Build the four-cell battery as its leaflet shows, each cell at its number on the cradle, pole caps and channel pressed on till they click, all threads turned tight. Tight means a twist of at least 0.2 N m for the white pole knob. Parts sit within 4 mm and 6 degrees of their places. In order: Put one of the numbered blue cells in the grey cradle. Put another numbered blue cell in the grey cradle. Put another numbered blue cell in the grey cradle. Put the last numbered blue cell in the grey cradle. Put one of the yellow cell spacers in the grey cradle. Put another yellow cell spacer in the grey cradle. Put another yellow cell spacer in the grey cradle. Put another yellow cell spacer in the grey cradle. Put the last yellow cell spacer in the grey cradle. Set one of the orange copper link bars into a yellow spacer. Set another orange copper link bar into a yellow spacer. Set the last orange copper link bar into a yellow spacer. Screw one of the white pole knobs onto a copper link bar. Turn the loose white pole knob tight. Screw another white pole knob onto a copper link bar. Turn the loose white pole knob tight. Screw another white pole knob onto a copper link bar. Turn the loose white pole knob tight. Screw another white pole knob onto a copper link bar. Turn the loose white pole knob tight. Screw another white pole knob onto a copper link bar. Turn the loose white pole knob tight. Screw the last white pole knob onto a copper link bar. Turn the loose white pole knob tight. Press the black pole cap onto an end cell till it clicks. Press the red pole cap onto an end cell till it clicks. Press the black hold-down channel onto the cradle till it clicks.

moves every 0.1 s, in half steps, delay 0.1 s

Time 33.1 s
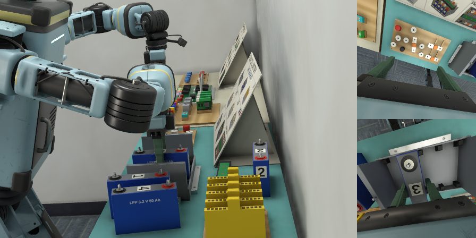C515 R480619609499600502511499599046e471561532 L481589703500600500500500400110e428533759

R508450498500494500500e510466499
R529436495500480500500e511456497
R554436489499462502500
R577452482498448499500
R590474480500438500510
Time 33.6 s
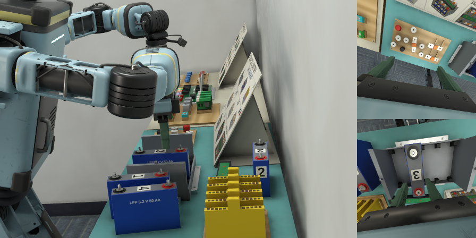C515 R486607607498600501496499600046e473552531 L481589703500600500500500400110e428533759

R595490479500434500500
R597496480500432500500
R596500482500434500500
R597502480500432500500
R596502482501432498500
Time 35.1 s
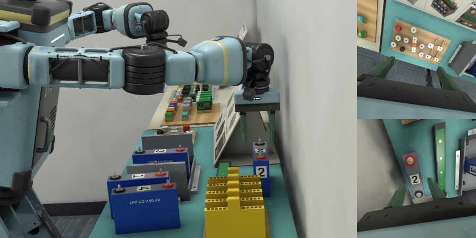C515 R544608595499600502401499513056e478547556 L481589703500600500500500400110e428533759

R500502500
hold
R500502500
hold
hold
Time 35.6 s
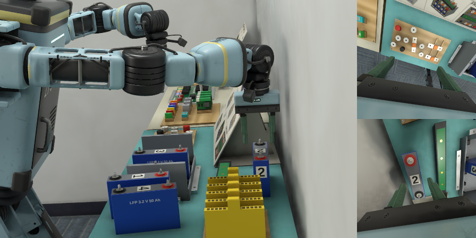C515 R544609595499600502401499514056e478547556 L481589703500600500500500400110e428533759

hold
R503516499500502500500
R507534497
R504548498
R504546498
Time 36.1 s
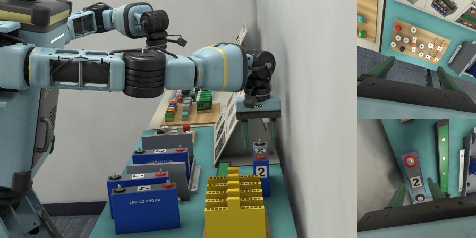C515 R545614594499600502401499514056e478549558 L481589703500600500500500400110e428533759

R500534500
R500518500
R500510500
R502506501
hold
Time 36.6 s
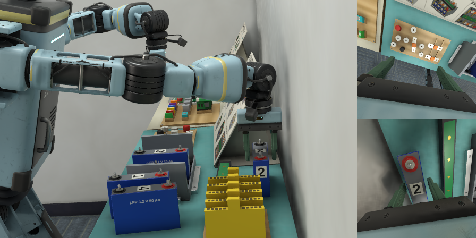C515 R545621594499600502401499514056e477553561 L481589703500600500500500400110e428533759

R500502500500502500473
hold
hold
hold
R500496500
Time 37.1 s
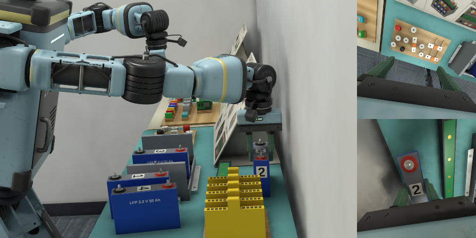C515 R545621594499600502401499515039e477553562 L481589703500600500500500400110e428533759

R497474501
R493448503500504500500
R479414511499516497500
R458396519498528499500e504458439
R438402525500540500500e502460440
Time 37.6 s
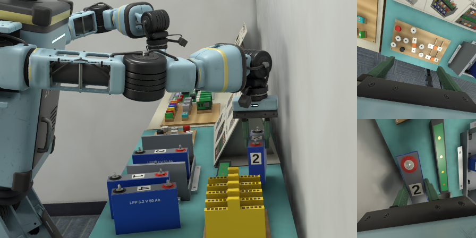C515 R542610596500600501403499523039e477550555 L481589703500600500500500400110e428533759

R427416530500548500500e498468450
R423422533500552500500e497474463
R420424535500554500500e498476473
R416432537500556500500e498478480
R412444540500560500500e500484488
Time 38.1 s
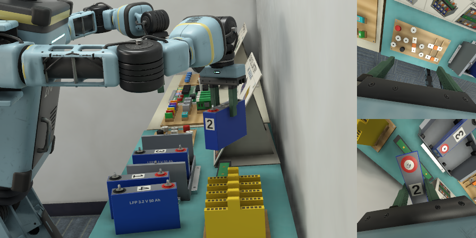C515 R522589604500600501423499564039e477542543 L481589703500600500500500400110e428533759

R407460541500564500500e499492494
R404474542500564500500
R402484545502566501500e500488504
R402496545502566501500e503482507
R403508543502566501500e503494514
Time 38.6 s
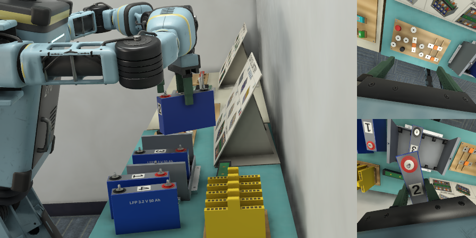C515 R497583615499600501473499596039e477540542 L481589703500600500500500400110e428533759

R412528540502560501500e503514518
R440558529502542501500e501534514
R470584514502520501500e496548507
R491586504502508501500e494548501
R497570501e494538499
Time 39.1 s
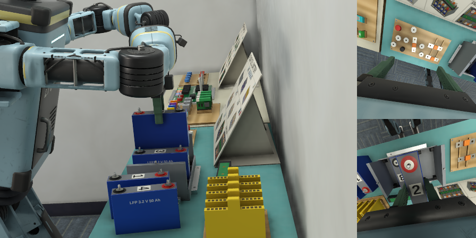C515 R481598622499600502511498599039e477546545 L481589703500600500500500400110e428533759

R498548499e497526501
R499524502e498512503
R500510500e499506502
R500502500e499502502
R500500500e499500502
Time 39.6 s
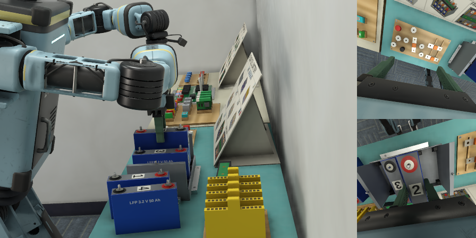C515 R481609622498600502512498599039e476553545 L481589703500600500500500400110e428533759

Re501498503
R499496502
hold
hold
hold
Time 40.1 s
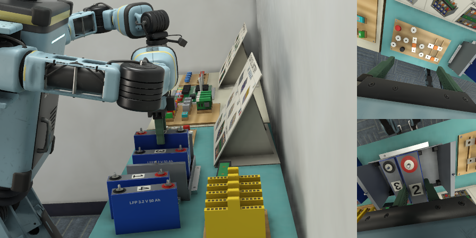C515 R481610622498600502512498599039e476554545 L481589703500600500500500400110e428533759

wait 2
R500506500498500499500
R501518498497500498500
R500526500
R500524500
R498522499
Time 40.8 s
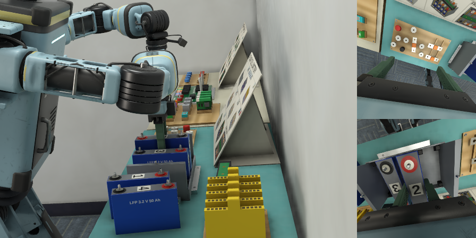C515 R481615622499600501512499599039e476556545 L481589703500600500500500400110e428533759

R500520500
R500510500
hold
hold
R498502499500500500510
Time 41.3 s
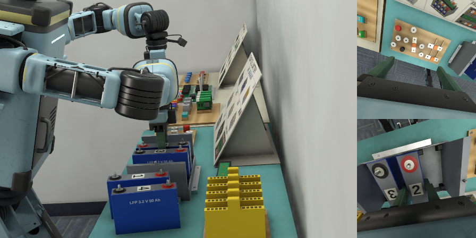C515 R481620622499600501512499599039e475559546 L481589703500600500500500400110e428533759

R498500499500500500507
hold
R500494500
R500476500
R498452499e507468500
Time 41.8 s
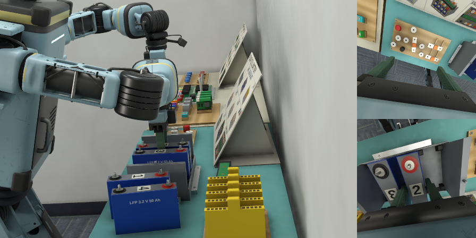C515 R481619622499600501512499599046e475558545 L481589703500600500500500400110e428533759

R499424494
R499408486498498499500
R494424456
R490446425500496500510
R489472404501494503500
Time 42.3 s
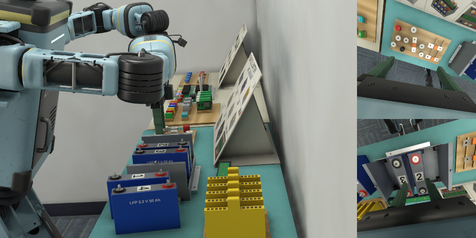C515 R480601618500600501511499599046e476548541 L481589703500600500500500400110e428533759

R488488397499492502500e468488400
R485496395500494500500e459488399
R487496396500494500500
R487496396500494500500
R486496397499494502500
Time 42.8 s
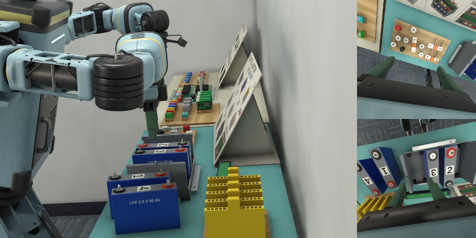C515 R477596591500600501505499600056e467545514 L481590703500600500500500400110e428533759

R486496397499494502500
R486496397500494500500
R487500396500494500500
R487508398499494502500
R488528408499494502500e416492446
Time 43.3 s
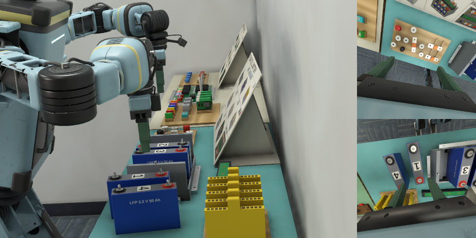C515 R473596563500600502499498600056e445544490 L481589703500600500500500400110e428533759

R491546426500494500500
R495548459 L500500500
R499542486
R501528498
R500518500
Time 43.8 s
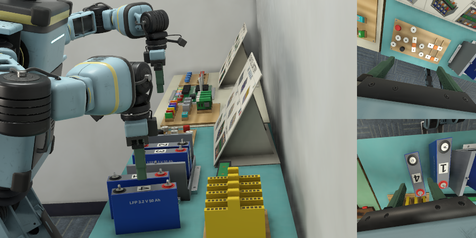C515 R471606547500600502495498600056e430544481 L481589703500600500500500400110e428533759

R500510500
R500506500
hold
R500502500
hold
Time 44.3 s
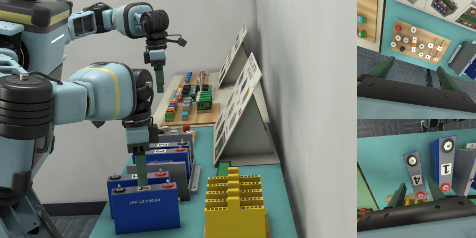C515 R471609547500600502495498600056e431545482 L481589703500600500500500400110e428533759

hold
hold
R501518503500502500500
R501536503
R499544502499502502500
R500542500
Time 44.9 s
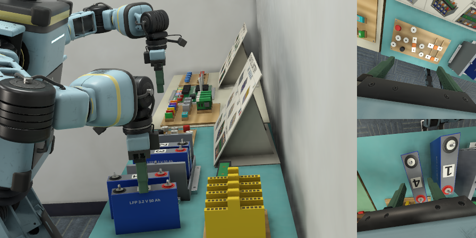C515 R471614547500600501496499600056e431547482 L481589703500600500500500400110e428533759

R502532501
R500518500
R500508500
R500504500
R500502500
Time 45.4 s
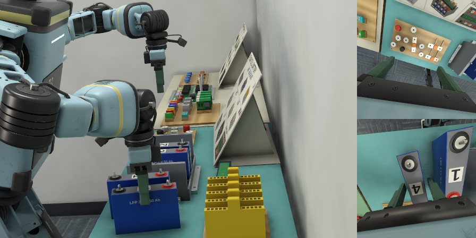C515 R471620547499600501497499600056e432550483 L481589703500600500500500400110e428533759

R500502500500500500473
hold
hold
hold
R500496500
R500474500
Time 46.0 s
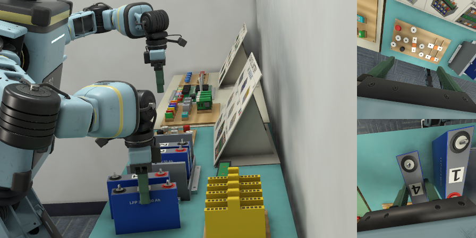C515 R471620547499600501497499600039e432550483 L481589703500600500500500400110e428533759

R500446500
R502412501
R501386503499498497500e499458494
R500380504e502454497
R501386506498494499500e507460500
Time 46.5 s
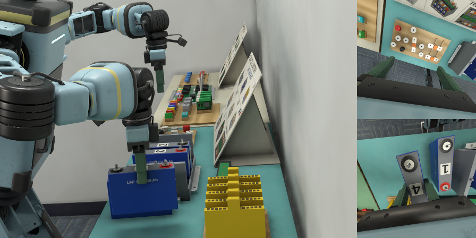C515 R471605547499600501496499600039e431544482 L481589703500600500500500400110e428533759

R502406515500474500500e519470507
R505430526500452500500e529478513
R505460534498438499500e537490520
R507478537499436497500e537494520
R505492538500436500500e536500522
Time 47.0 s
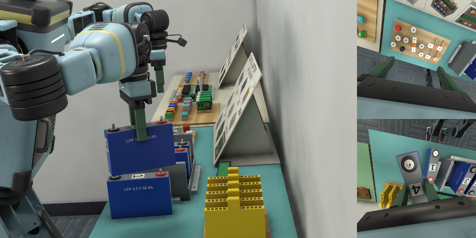C515 R472584552500600500466500594039e437538485 L481589703500600500500500400110e428533759

R505494538499434502500e537500523
R506492536500434500500e535498524
R504496535500436500500e534502525
R506492536498436499500e534500525
R506492536498436499500e533498527
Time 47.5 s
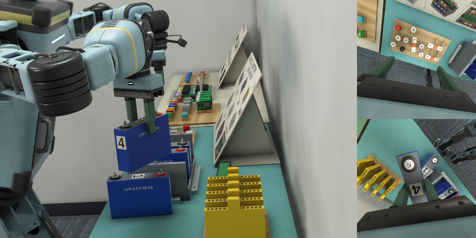C515 R473584562499600500418499557039e447538491 L481590703500600500500500400110e428533759

R505496538500434500500e531500526
R503494537500434500500e528500527
R504494535500434500500e529498529
R506494536500436500500e529498529
R505496538499436502500e529500529
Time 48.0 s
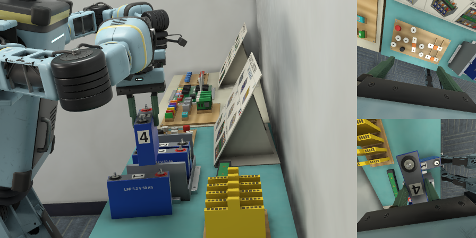C515 R475584572501600500400501498039e455539498 L481589703500600500500500400110e428533759

R505492538500434500500e528498531
R504492535500434500500e524498529
R504494535500434500500e524500529
R503492537500436500500e523498531
R503494537500436500500e522498532
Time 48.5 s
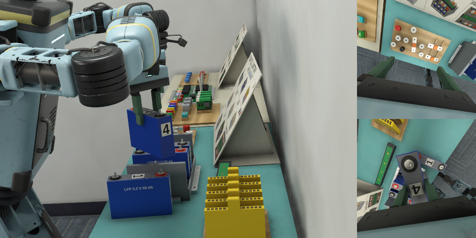C515 R476584582500600501420501440039e462539507 L481589703500600500500500400110e428533759

R505494538500434500500e522498532
R506494536499436502500e522498532
R504496535501434503500e520500533
R502504534502438501500e517504529
R502540523500460500500e510524518
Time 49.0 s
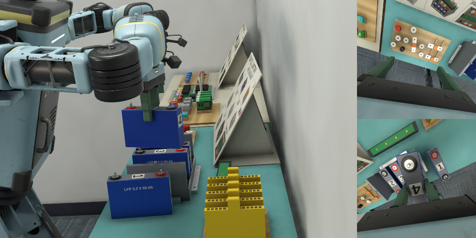C515 R478585592499600502469501405039e468540516 L481589703500600500500500400110e428533759

R501578510500482500500e500544507
R501588503500494500500e493546500
R500576500e491538499
R498552499e494526499
R498530499e497516498
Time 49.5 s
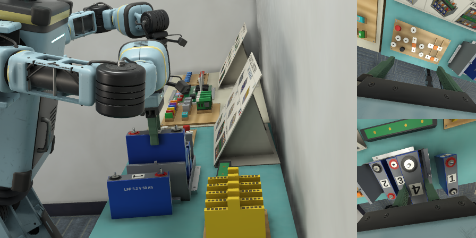C515 R478604595499600502489502401039e468550518 L481589703500600500500500400110e428533759

R500512500e500506500
R500502500e500502500
R497498501
R497496501
R500496500
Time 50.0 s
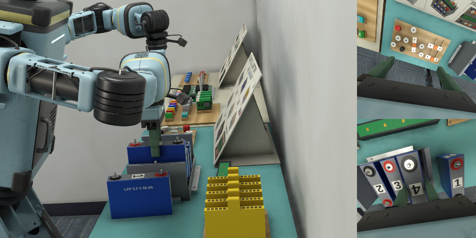C515 R478609595499600502488501401039e467553518 L481589703500600500500500400110e428533759

R500496500
hold
hold
hold
hold
R500506500500498500500
